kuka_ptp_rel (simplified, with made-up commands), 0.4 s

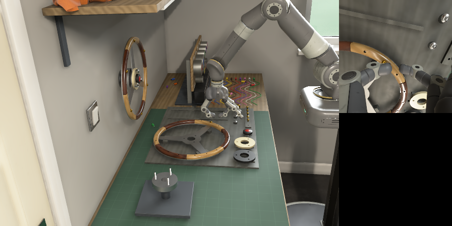R joints -10 36 -25 112 12 42 133, 554 -95 72, 1 -2 -100, -99 -14 0, 14, tips 0 -20 158, 30 122 159, 0 17 160, -30 122 159. Torso joints 812. Base. Camera 473 1546 879, 18 -89 -43, -98 -17 -6

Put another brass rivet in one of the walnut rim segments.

PTP_REL {A1 9.29, A2 -7.88, A3 3.59, A4 14.18, A5 0.22, A6 -9.21, A7 -18.76}
GRIP(13.9)
SET_ring({ring_x 0.0, ring_y 1.0, ring_z -0.6})
